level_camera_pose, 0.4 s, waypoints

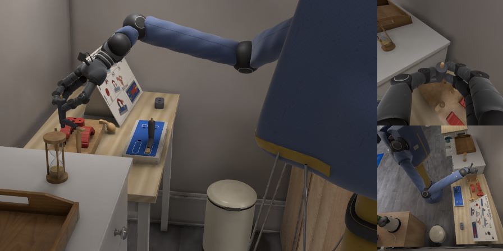R -354 558 1340, -58 61 -54, -68 -1 73, 18, tips 0 -20 176, 15 21 178, -15 20 178. Base. Camera 801, 3 41 91, 100 -6 0
R411640585442561446432499573018t500500500i500500500m500500500 B500500500

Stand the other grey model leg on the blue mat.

R440650608424560477470499595004t500512495i500490497m500491497
